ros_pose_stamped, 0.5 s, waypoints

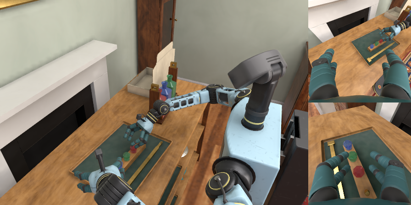R 567 -54 114, 39 72 -58, 88 -47 0, 48, tips 19 -32 131, 19 32 131, -19 31 131, -19 -31 131. L 468 302 335, 61 -52 -59, -64 -77 2, 112, tips 19 66 131, 19 -66 131, -19 -66 131, -19 66 131. Base. Camera 133 666 937, 33 -75 -58, -91 -42 2
right_pose: {position: {x: 0.5668, y: -0.0541, z: 0.1139}, orientation: {x: -0.762, y: -0.457, z: -0.394, w: 0.235}}
right_gripper: {position: 0.0475}
right_thumb: {thumb_x: 0.0186, thumb_y: -0.0319, thumb_z: 0.1309}
right_index: {index_x: 0.0186, index_y: 0.0318, index_z: 0.1311}
right_middle: {middle_x: -0.0186, middle_y: 0.0312, middle_z: 0.1309}
right_ring: {ring_x: -0.0186, ring_y: -0.0312, ring_z: 0.1311}
left_pose: {position: {x: 0.4677, y: 0.3016, z: 0.3352}, orientation: {x: 0.840, y: -0.301, z: 0.422, w: 0.161}}
left_gripper: {position: 0.1117}
left_thumb: {thumb_x: 0.0186, thumb_y: 0.0661, thumb_z: 0.1310}
left_index: {index_x: 0.0186, index_y: -0.0661, index_z: 0.1310}
left_middle: {middle_x: -0.0186, middle_y: -0.0661, middle_z: 0.1310}
left_ring: {ring_x: -0.0186, ring_y: 0.0661, ring_z: 0.1310}
base: {forward: 0.0000, left: 0.0000, turn_left: 0.000}

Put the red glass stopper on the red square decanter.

right_pose: {position: {x: 0.5635, y: -0.0559, z: 0.0817}, orientation: {x: -0.762, y: -0.457, z: -0.394, w: 0.237}}
right_gripper: {position: 0.0365}
right_thumb: {thumb_x: 0.0186, thumb_y: -0.0274, thumb_z: 0.1304}
right_index: {index_x: 0.0186, index_y: 0.0269, index_z: 0.1307}
right_middle: {middle_x: -0.0186, middle_y: 0.0271, middle_z: 0.1309}
right_ring: {ring_x: -0.0186, ring_y: -0.0265, ring_z: 0.1307}
left_pose: {position: {x: 0.4675, y: 0.3010, z: 0.3350}, orientation: {x: 0.840, y: -0.302, z: 0.422, w: 0.161}}
